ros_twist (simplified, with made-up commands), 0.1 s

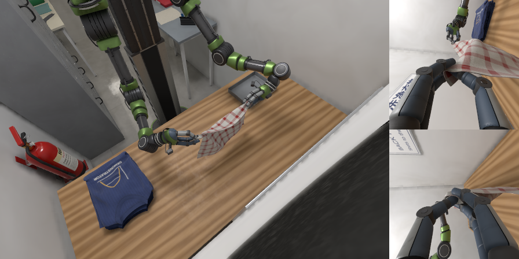R 661 -142 329, 59 79 -15, -1 -18 -98, 0, tips 0 1 142, 12 4 148, -12 1 147. L 660 172 330, 1 -100 0, 0 0 -100, 0, tips 0 -1 141, 12 -6 147, -12 -4 147. Base. Camera 1013 -329 1049, -46 25 -85, 58 81 -8

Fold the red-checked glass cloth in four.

right_twist: {linear: {x: -0.002, y: -0.004, z: 0.001}, angular: {x: 0.07, y: 0.56, z: 0.26}}
right_gripper: {position: 0.000}
right_thumb: {thumb_x: 0.000, thumb_y: 0.000, thumb_z: 0.000}
right_index: {index_x: 0.000, index_y: 0.000, index_z: 0.000}
right_middle: {middle_x: 0.000, middle_y: 0.000, middle_z: 0.000}
left_twist: {linear: {x: 0.000, y: 0.000, z: 0.000}, angular: {x: 0.00, y: 0.00, z: 0.00}}
left_gripper: {position: 0.000}
left_thumb: {thumb_x: 0.000, thumb_y: 0.000, thumb_z: 0.000}
left_index: {index_x: 0.000, index_y: 0.000, index_z: 0.000}
left_middle: {middle_x: 0.000, middle_y: 0.000, middle_z: 0.000}
cmd_vel: {linear: {x: 0.000, y: 0.000}, angular: {z: 0.00}}
